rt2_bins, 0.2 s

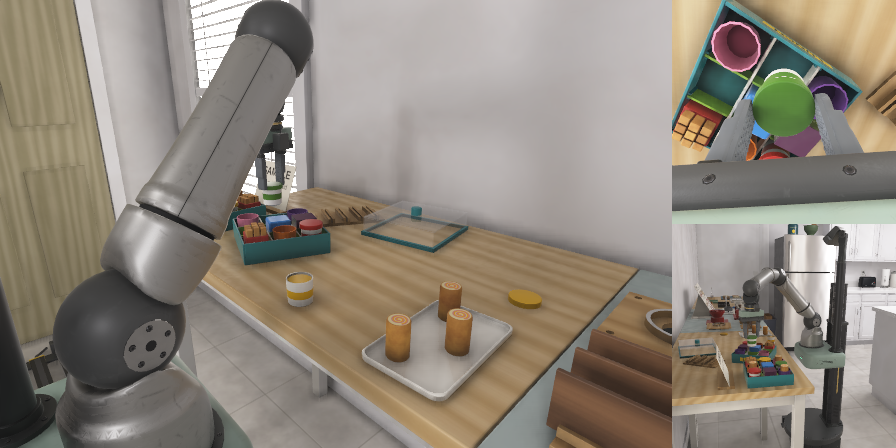R 471 383 134, 0 1 -100, 97 26 0, 50. Base. Camera -39 -409 339, 63 71 -31, 74 -67 -1

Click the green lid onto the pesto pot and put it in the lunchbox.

0 128 130 126 128 128 129 163 128 128 128
